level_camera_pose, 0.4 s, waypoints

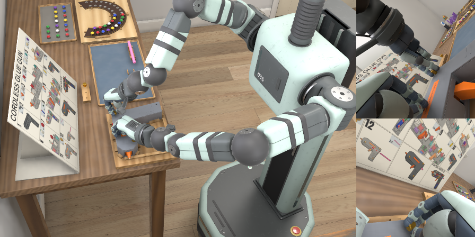R -168 1032 981, 0 100 -1, -84 1 54, 0, tips 1 36 101, 18 39 103, 3 49 105, -8 36 47. L -137 1034 900, -42 86 30, 69 52 -51, 0, tips 11 -40 102, 18 -40 105, 3 -43 106, -11 -42 102. Base. Camera 1096, 3 73 68, 100 -4 0
R458758495500600499416501554000t500500500i500500500m500500500r500500500 L466758475458586530569552449000t500500500i500500500m500500500r500500500 B500500500

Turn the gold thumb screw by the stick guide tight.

R458758496501600499439501579000t514518494i499495499m502488495 L466761475460587529570550448000t502499500i500504499m500504499
